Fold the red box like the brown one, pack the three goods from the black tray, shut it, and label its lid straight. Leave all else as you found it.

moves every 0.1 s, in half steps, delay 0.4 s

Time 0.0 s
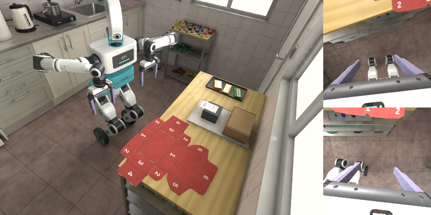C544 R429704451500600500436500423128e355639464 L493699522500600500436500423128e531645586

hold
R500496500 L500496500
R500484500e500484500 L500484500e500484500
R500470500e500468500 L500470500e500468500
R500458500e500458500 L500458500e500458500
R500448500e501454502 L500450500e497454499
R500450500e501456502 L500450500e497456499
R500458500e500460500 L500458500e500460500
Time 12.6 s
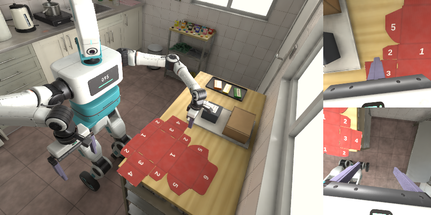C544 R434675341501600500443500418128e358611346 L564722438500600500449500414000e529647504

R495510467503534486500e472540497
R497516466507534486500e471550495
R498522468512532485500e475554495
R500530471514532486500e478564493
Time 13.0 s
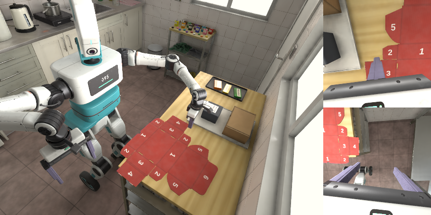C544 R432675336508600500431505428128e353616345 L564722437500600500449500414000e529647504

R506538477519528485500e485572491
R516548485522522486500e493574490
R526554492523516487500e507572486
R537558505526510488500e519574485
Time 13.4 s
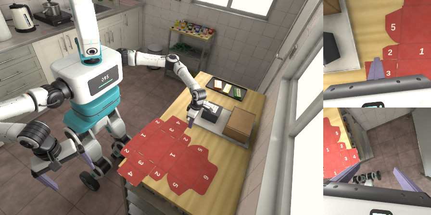C544 R432679329519598503416518449128e347627344 L564722438500600500449500414000e529647504

R548562514525504491500e531574482
R559562524523498492500e547572481
R573556534522492493500e559564480
R579556544521490496500e569554481
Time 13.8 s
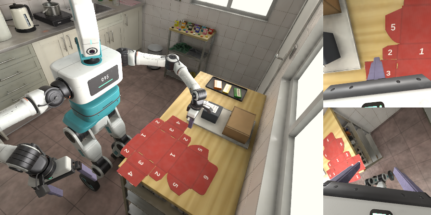C544 R435689325531594514411534469128e346643342 L564722437500600500449500414000e529647504

R585548552516486499500e579542481
R587540560511484502500e587532483
R588534561507482503500e589518487
R584528562502478503500e594508490
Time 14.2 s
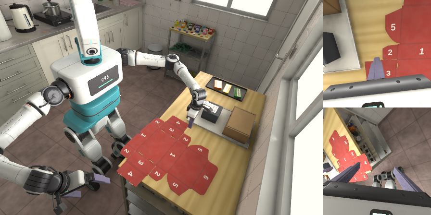C544 R448702330537587532414545476128e356660338 L564722437500600500450500414000e529647504

R579522558496478505500e597494494
R572516555490478507500e594482498
R565512548487478509500e590474503
R559508538484480508500e588464506
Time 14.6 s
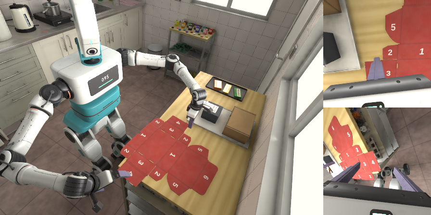C544 R468712343531584545417547470128e376667334 L564722438500600500450500414000e529647504

R552504528478482507500e580454509
R547498520476484507500e574452514
R540494510476486507500e567454518
R533492500476486507500e558448519
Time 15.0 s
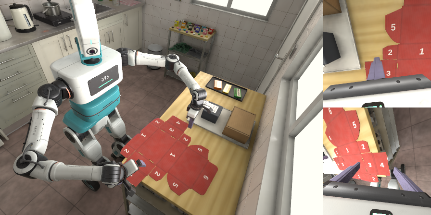C544 R484716355517588545421540453128e398664334 L564722438500600500450500414000e529647504

R529490493474488505500e549448520 Le499500498
R526486488474492505500e543454522
R523484485476494504500e536456522
R518486483479494502500e525466517
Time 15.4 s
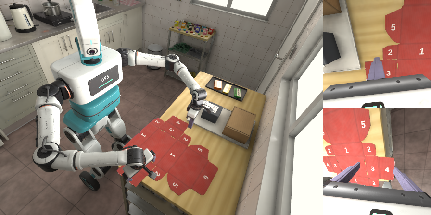C544 R494716360507595530426525437128e415654337 L564722437500600500450500414000e529647504

R516484485482496502500e520472516
R511486488487498502500e516476513
R508490490490498499500e510484508
R506494494494498499500e506486506
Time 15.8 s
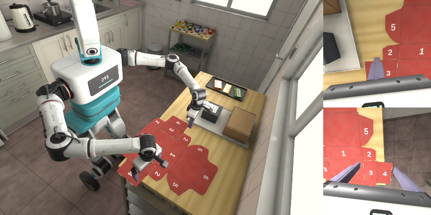C544 R500713358501599512431509428128e425643342 L564722438500600500449500414000e529647504

Re504496502
R500500500500500500500
hold
hold
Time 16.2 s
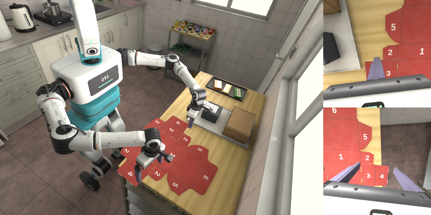C544 R503710355500600501433501426128e428638345 L564722438500600500449500414000e529647504

R500504500500500500460
R500510500500500500460
R500516500500500500460
R500520500500500500460
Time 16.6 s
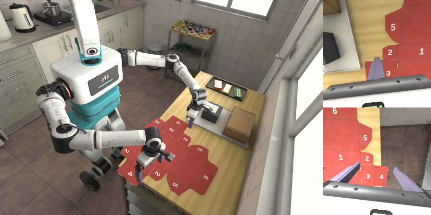C544 R503710354500600500433500426128e429637345 L564722437500600500449500414000e529647504

R500522500498500501460
R500524500498500501460
R500524500500500500460
R500524500500500500460
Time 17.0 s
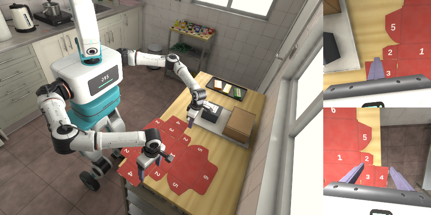C544 R503712355500600500433500426088e429638345 L564722438500600500449500414000e529647504

R500522500
R500522500
R500518500
R500512500
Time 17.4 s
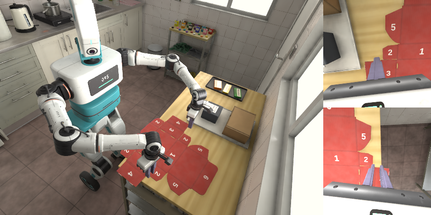C544 R503718354500600500433500426009e429641345 L564722438500600500450500414000e529647504

R500506500
hold
hold
R502512499 L502512496
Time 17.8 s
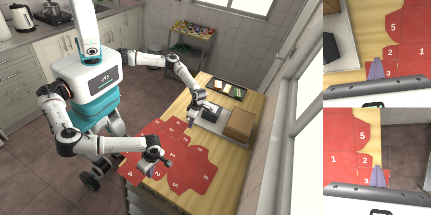C544 R503722354500600499433499426000e430643345 L564722437500600500449500414000e529647504

R503528498500502500500 L503526493
R504542495 L503542491
R506548494 L504550488
R505542497 L503544491
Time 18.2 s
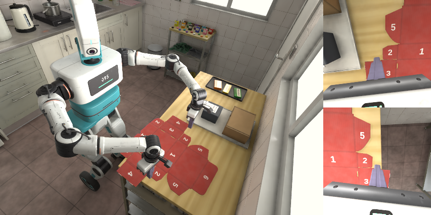C544 R503723354500600499433499426000e430643345 L564722437500600500450500414000e529647504

R503532501 L501532494
R501522502 L499522498
R500516500 L499516498
R500510500 L500510500500502500500
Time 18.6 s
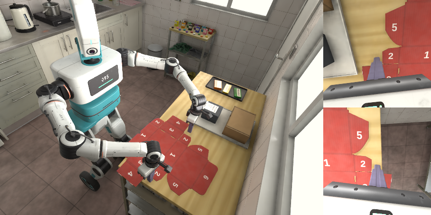C544 R504732354499600500432499426000e431648346 L565732435500600500449500414000e529651500

R500508500 L500508500
hold
hold
R504506502 L498506497
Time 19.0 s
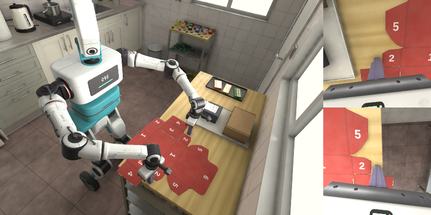C544 R504736354500600499432499426000e432650347 L565736435500600500449500414000e528654499

R508506502 L497504492500498500500
R513504506 L494504487
R517504508 L493502486
R517502503502498499500 L496502486
R517502496502496499500 L499500488500498500500
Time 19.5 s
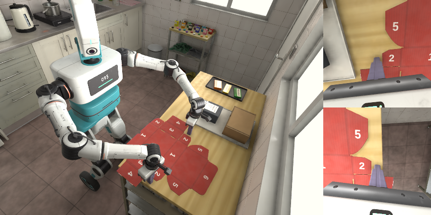C544 R504736354499600499432499426000e432651347 L565736435500600500449500414000e528654498

R521502484500494500500 L503500486498494501500
R527502472499494498500 L505500482498494501500
R531502467501494497500 L506500479500494500500
R530502469500494500500 L505500478500492500500
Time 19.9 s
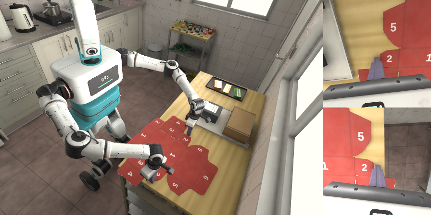C544 R507736354499600500433499426000e434651348 L564736432500600500450500414000e528654497

R521502477500494500500 L503496483
R514502486 L501490487498496501500
L498482489
L496476491
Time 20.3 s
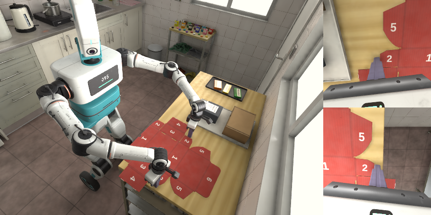C544 R513736348500600500437500423000e439653352 L565736429500600501454501411000e527654493

R503502501 L495468489
L493464486
L488464479
L483466475
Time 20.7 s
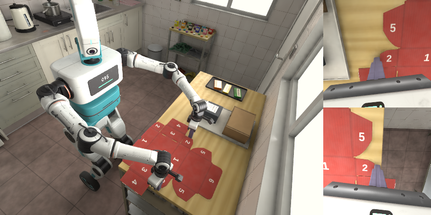C544 R515736346499600500439500421000e442654356 L566733427500600501457501410000e527654490

L479468468
L476474461495500503500
L472484454490500507500
L469494449487500509500
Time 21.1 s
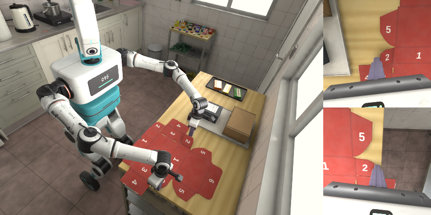C544 R515736345499600500439499421000e442654356 L564726424500600501457501410000e527650489

L466510445483500511500
L466518445481500510500
R503502505 L472536454484500508500
L477548462488500508500
